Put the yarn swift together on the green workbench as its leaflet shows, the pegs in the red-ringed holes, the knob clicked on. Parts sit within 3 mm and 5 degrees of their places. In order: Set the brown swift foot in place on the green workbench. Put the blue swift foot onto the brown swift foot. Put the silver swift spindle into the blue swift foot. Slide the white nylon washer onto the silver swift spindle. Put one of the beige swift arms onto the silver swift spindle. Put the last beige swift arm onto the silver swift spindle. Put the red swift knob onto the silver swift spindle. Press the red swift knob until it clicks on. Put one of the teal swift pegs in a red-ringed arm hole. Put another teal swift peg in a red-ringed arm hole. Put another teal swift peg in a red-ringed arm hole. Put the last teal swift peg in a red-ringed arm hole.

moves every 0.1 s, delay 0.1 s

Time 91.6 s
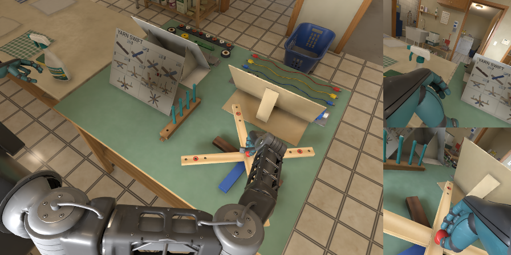C554 R555703374496600498508502600014t512532625i524561625m506562626r490540566e519621277 L327673449577563502502501400050t515486624i524420626m507420625r490460566e276672338

R499503500
R499505499500500500500m500498499
R499509499
R499513498t501500500
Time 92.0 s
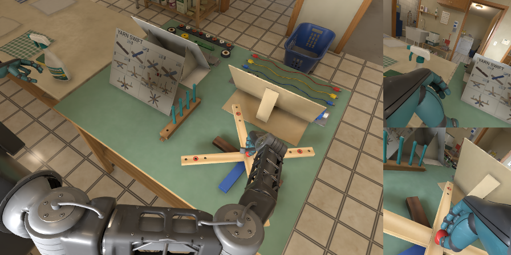C554 R555703374496600499508501600013t514532625i524561625m506561625r490540566e519621277 L327673449577563502502501400050t515486624i524420626m507420625r490460566e276672338

R499516497
R498519496t501502499
R496518497m500500501 L498500499
Rt499502500
